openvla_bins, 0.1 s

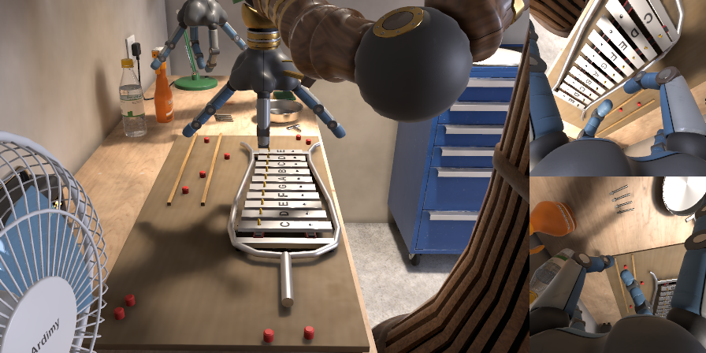R -166 -312 1312, 0 90 44, 55 37 -75, 23, tips 0 -21 179, 146 0 158, 0 21 179, -144 0 159. L -2 -71 916, 0 89 47, -1 47 -88, 35, tips 0 27 163, 146 0 158, 0 -27 163, -146 0 157. Base. Camera 499, 0 -90 -44

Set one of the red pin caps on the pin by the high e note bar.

129 145 120 128 128 127 29 128 128 128 128 128 128 128 128 128 128 128 128 121 131 112 127 128 128 46 128 128 128 128 128 128 128 128 128 128 128 128 128 128 128
